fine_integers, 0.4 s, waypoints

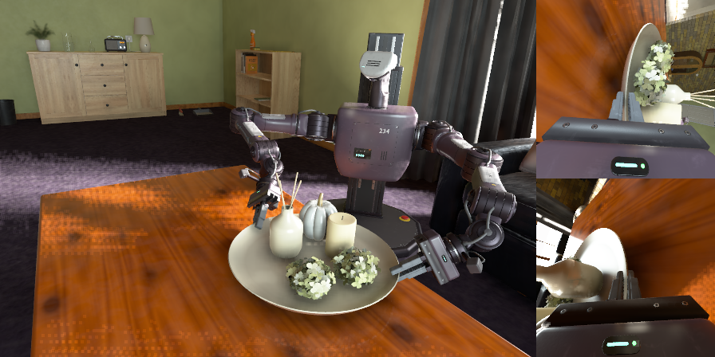R 615 -304 54, 84 4 -54, -37 -69 -63, 6. L 737 77 54, 24 -83 -51, -8 -54 84, 9. Camera 1504 -36 555, -90 -24 -36, -27 96 3
61528,-30397,5357,-22572,9368,-12057,641,73666,7724,5357,21206,512,3024,873

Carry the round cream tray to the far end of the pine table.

55898,-44825,6412,-22605,8620,-12337,0,66188,-6404,6515,20860,853,3498,0
